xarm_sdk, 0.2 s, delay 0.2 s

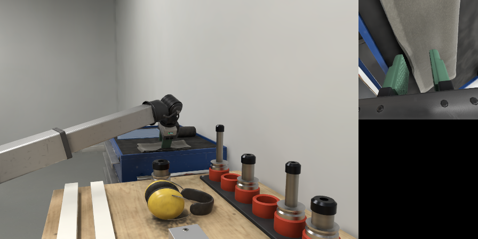R 976 453 104, 0 50 -87, -1 87 50, 34. Camera 652 -731 369, 31 94 -14, 95 -31 0
arm.set_servo_cartesian([976.1, 453.1, 104.0, 150.3, 0.3, -179.4])
arm.set_gripper_position(311)

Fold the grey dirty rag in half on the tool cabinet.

arm.set_servo_cartesian([976.0, 418.5, 171.7, 166.3, -0.1, -179.4])
arm.set_gripper_position(636)
